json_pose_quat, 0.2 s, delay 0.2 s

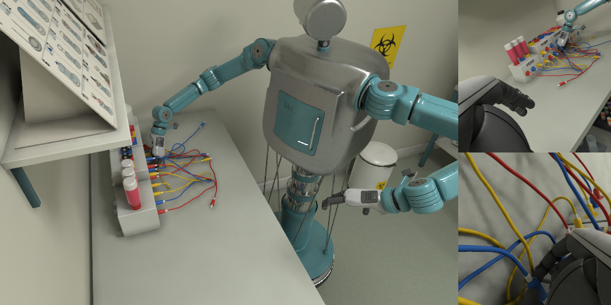R 502 -451 31, 35 -35 -87, 42 89 -18, 1, tips 17 35 106, 19 58 108, 6 45 63. L 292 327 250, -18 -34 -92, -64 75 -15, 96, tips 15 12 123, 21 -106 124, 4 -106 125. Base. Camera 957 577 978, -51 -58 -64, -75 66 0
{"right": {"position": [0.502, -0.451, 0.031], "rotation": [0.214, 0.192, 0.947, -0.141], "gripper": 0.001, "thumb": [0.017, 0.035, 0.106], "index": [0.019, 0.058, 0.108], "middle": [0.006, 0.045, 0.063]}, "left": {"position": [0.292, 0.327, 0.250], "rotation": [0.143, 0.325, -0.926, 0.131], "gripper": 0.096, "thumb": [0.015, 0.012, 0.123], "index": [0.021, -0.106, 0.124], "middle": [0.004, -0.106, 0.125]}, "base": [0.000, 0.000, 0.000]}

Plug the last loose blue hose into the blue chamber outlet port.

{"right": {"position": [0.509, -0.454, 0.031], "rotation": [0.216, 0.194, 0.946, -0.143], "gripper": 0.000, "thumb": [0.019, 0.047, 0.100], "index": [0.021, 0.045, 0.101], "middle": [0.006, 0.045, 0.062]}}
